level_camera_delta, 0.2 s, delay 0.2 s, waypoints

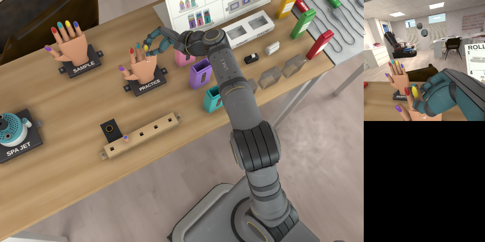R -69 836 543, -75 61 -25, -32 0 95, 12, tips 14 25 104, 18 50 106, 3 49 105. Base. Camera 1061, 3 93 36, 100 -3 0

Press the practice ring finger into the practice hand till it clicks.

R494504524500489500488t501504499i500498500m500499500 B500500499
